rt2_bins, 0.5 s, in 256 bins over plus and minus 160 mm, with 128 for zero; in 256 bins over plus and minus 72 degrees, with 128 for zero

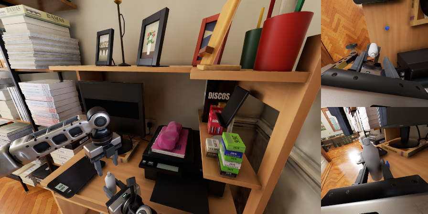R 419 309 845, 41 90 -14, 91 -41 1, 34. L 423 309 941, 1 1 -100, 91 -41 0, 52. Camera 130 24 1315, 91 24 -34, 25 -97 0

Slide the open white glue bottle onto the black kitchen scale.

0 128 128 128 128 128 128 190 125 126 93 128 128 127 135
